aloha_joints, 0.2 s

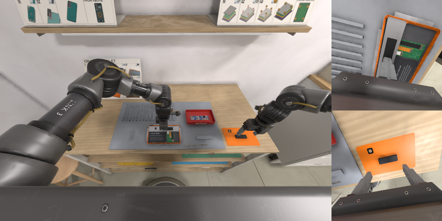R joints 97 67 -122 109 -65 -5 -50, 414 -472 80, 0 0 -100, 1 -100 0, 86. L joints 88 -3 -120 86 -60 0 -90, 478 12 28, 0 0 -100, -100 0 0, 0. Torso joints 776. Base. Head 0 52. Camera 125 0 665, 62 0 -79, 0 -100 0
[1.531, -0.055, -2.099, 1.497, -1.043, -0.006, -1.575, 0.00, 1.689, 1.161, -2.121, 1.903, -1.140, -0.096, -0.870, 0.78, 0.776, 0.000, 0.000, 0.000, 0.000, 0.908]

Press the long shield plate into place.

[1.542, -0.049, -2.093, 1.512, -1.048, -0.003, -1.568, 0.01, 1.665, 1.150, -2.126, 1.876, -1.114, -0.100, -0.887, 0.78, 0.777, 0.000, 0.000, 0.000, 0.000, 0.908]
